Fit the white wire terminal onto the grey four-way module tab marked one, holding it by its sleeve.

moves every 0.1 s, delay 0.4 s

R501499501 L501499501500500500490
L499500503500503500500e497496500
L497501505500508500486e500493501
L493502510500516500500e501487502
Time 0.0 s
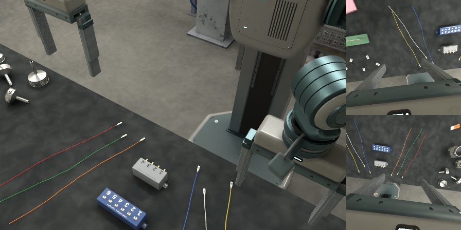C547 R445612392500600500417500555128e440581469 L548636321500600500417500555128e623603342

L490504514500524500490e498484502
L486506517500530500500e498479503
L484509520500535501491e497476503
L484513522500537501500e495482503
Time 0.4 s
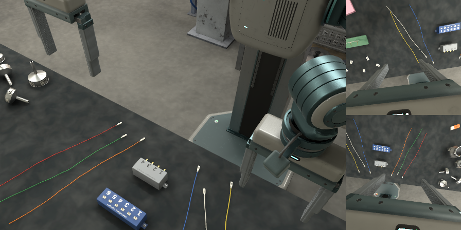C547 R445612392500600500417500555128e440581469 L547636322500600500422500562109e623601342

L484515522500539501490e491493502
L483517522500539500500
L483519521500539500490
L483520521500539500500
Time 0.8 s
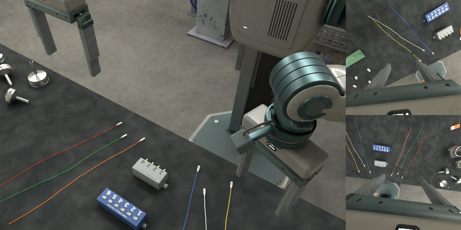C547 R445612392500600500417500555128e440581469 L542639328500600500452500587090e623593343

L484522521500539500491
L485523520500539500500
L486524519500538500490
L486525518500538501500
